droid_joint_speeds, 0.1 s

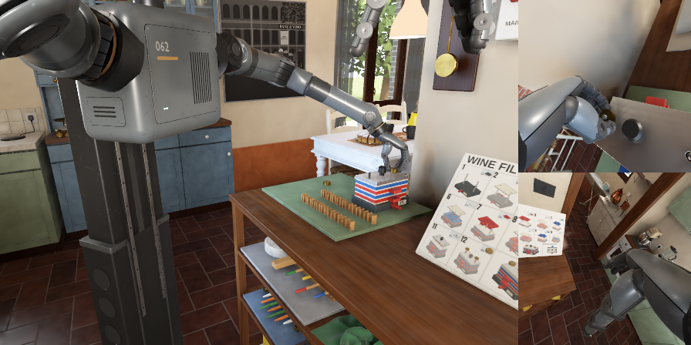R joints 70 65 -33 103 -111 96 -135, 555 -145 521, 0 0 -100, 100 0 0, 96, tips 17 -13 122, 29 106 123, 6 107 125, -18 107 121. L joints 13 83 -39 71 92 -26 1, 507 672 140, -1 1 -100, -97 -23 1, 21, tips 20 -30 123, 25 -67 124, 6 -67 125, -14 -61 121. Torso joints 853. Base. Camera 570 -581 499, -42 86 -30, 90 43 -3

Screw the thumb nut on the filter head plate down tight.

[-0.01, 0.01, 0.00, 0.00, 0.00, -0.01, -0.01, 0.00, 0.000, 0.000, 0.000, 0.000, 0.000, 0.000, 0.000, 0.000, 0.000, 0.000, 0.000, 0.000, 0.01, -0.28, 0.54, -0.46, 0.75, -0.57, -1.76, 0.94, 0.000, 0.000, 0.000, 0.000, 0.000, 0.000, 0.000, 0.000, 0.000, 0.000, 0.000, 0.000, 0.000, 0.000, 0.000, 0.00]
